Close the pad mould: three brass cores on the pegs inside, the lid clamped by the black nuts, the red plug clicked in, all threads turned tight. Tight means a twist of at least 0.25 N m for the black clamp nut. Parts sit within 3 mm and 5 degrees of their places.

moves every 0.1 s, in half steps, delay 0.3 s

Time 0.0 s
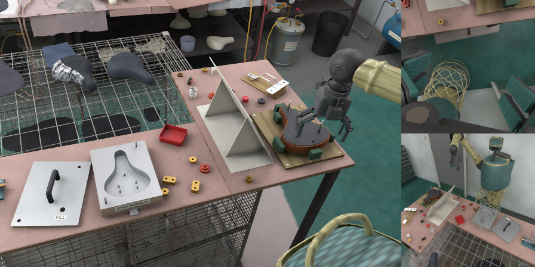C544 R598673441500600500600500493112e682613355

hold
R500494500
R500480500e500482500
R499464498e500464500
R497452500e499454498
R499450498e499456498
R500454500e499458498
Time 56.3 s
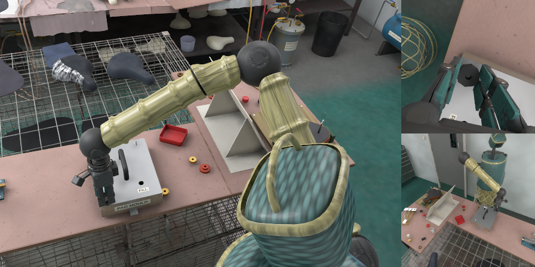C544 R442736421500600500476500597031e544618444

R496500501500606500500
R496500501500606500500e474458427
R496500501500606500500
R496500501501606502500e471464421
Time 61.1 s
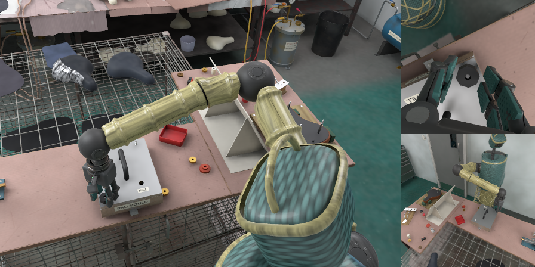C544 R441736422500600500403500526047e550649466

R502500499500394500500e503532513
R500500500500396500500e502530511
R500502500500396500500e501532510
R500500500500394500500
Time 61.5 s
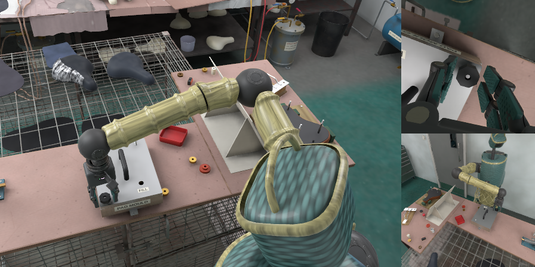C544 R441736422500600500414500449047e550657469

R502500499500396500500e498528507
R499498498500424500500
R500500500500464500500
hold
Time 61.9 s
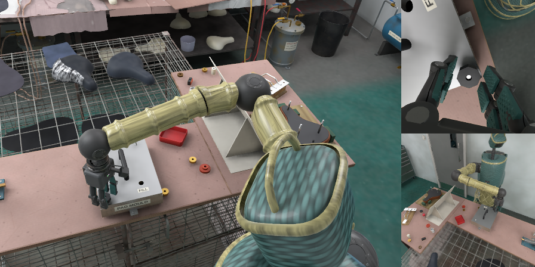C544 R442736422500600500477500403047e550663471

hold
R499500498500502500476
hold
hold
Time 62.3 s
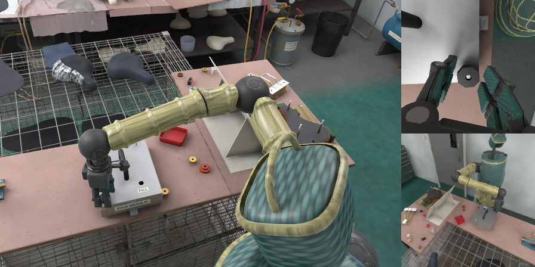C544 R442736422500600500502500400047e550665472

hold
hold
R500500500500528500500e503496500
R500500500500570500500e503486497
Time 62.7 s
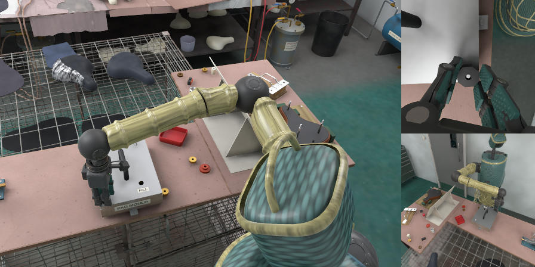C544 R441736422500600500501500400032e550665472

R500500500500596500500e499476493
R500500500500604500500e501472492
R500500500500606500500e501470492
R500500500500604500500e499470490
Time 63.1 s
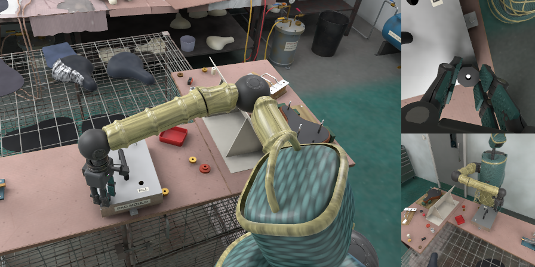C544 R441736422500600500458500409032e550663471

R500500500500604500500e501466489
R499498498500606500500e499468487
R499498498500604500500
R499498498500606500500e498464486
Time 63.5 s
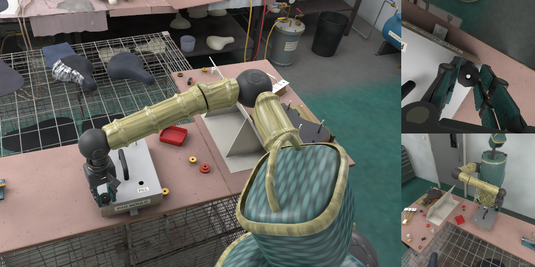C544 R442736422500600500406500466032e550656469

R499498498500606500500e497466484
R499498498500606500500e494464481
R499498498500604500500e494460478
R497498500500606500500e493458477
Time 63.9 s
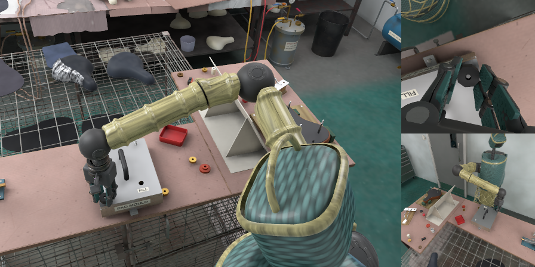C544 R442736422500600500410500544032e550648466

R497498500500606500500e493458474
R497498500500608500500e491456471
R497498500500610500500e491452468
R496496501500608500500e488452465
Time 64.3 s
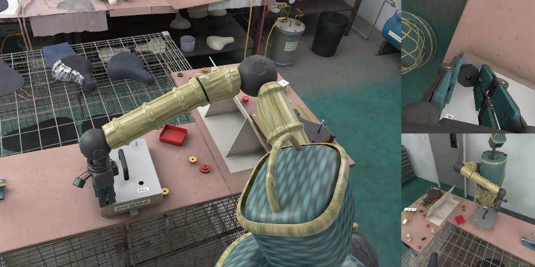C544 R442736422500600500469500595032e549639461

R496496501500610500500
R496496501500610500500e488448455
R496496501500612500500e488450455
R496496501500610500500e485448449
